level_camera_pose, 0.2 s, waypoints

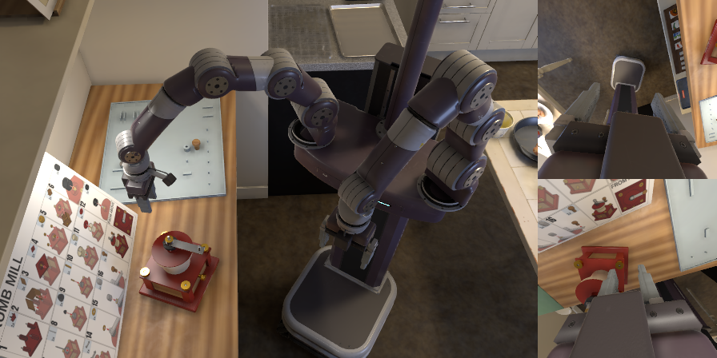R -331 1066 768, 0 100 -1, 13 1 99, 38. L 177 956 550, 0 100 0, -85 0 53, 94. Base. Camera 1292, 0 78 62, 100 0 0
R417767442500600499513501599038 L544739387500600500415500553094 B500500500

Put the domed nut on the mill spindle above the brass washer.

R413771457499600499479500598038
